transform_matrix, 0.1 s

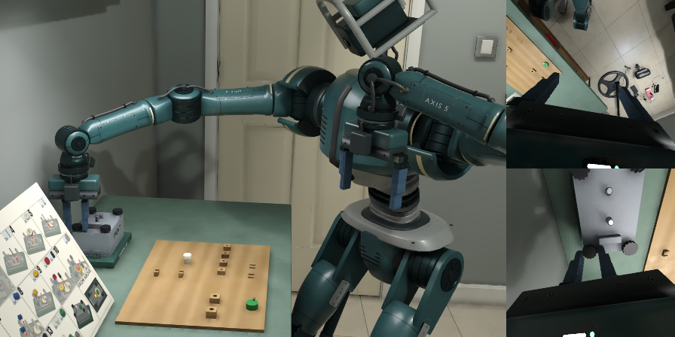R 618 -378 99, 0 -1 -100, -85 53 0, 27. L 308 249 314, 0 0 -100, 0 100 0, 110. Base. Camera 1094 943 671, -58 -76 -30, -80 59 3
right matrix: -0.530 -0.848 -0.002 0.618 -0.848 0.530 -0.013 -0.378 0.012 -0.005 -1.000 0.099; gripper: 0.027
left matrix: -1.000 -0.001 0.000 0.308 -0.001 1.000 0.000 0.249 0.000 0.000 -1.000 0.314; gripper: 0.110
base: 0.000 0.000 0.000

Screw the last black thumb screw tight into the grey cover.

right matrix: -0.845 -0.534 0.002 0.620 -0.534 0.845 -0.010 -0.380 0.004 -0.009 -1.000 0.099; gripper: 0.001
